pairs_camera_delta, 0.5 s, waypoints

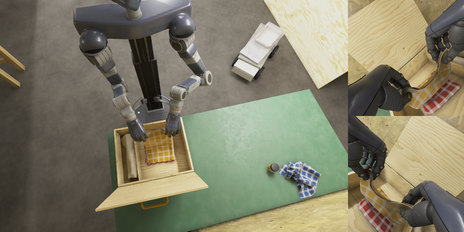R -160 109 1045, 20 48 86, 41 75 -52, 0, tips 16 43 123, 22 57 125, 5 58 125, -12 52 122, -28 54 109. L -33 88 1052, -14 53 84, 10 -83 54, 0, tips 16 -43 123, 22 -58 126, 4 -56 125, -13 -51 122, -28 -53 109. Base. Camera 2060, 0 -39 -92

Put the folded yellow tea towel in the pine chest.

R: position x=-10 y=-21 z=+62 rotation rx=+3.9 ry=-1.0 rz=+0.3 thumb thumb_x=+1 thumb_y=+16 thumb_z=-7 index index_x=-2 index_y=-10 index_z=-4 middle middle_x=+0 middle_y=-5 middle_z=-2 ring ring_x=+0 ring_y=+1 ring_z=+0 | L: position x=-11 y=-20 z=+62 rotation rx=+3.3 ry=-1.2 rz=+0.4 thumb thumb_x=+1 thumb_y=-16 thumb_z=-6 index index_x=-2 index_y=+12 index_z=-4 middle middle_x=+0 middle_y=+5 middle_z=-2 ring ring_x=+0 ring_y=+0 ring_z=+0 little little_x=+0 little_y=+0 little_z=+0 | base forward=+0 left=+0 turn_left=+0.0
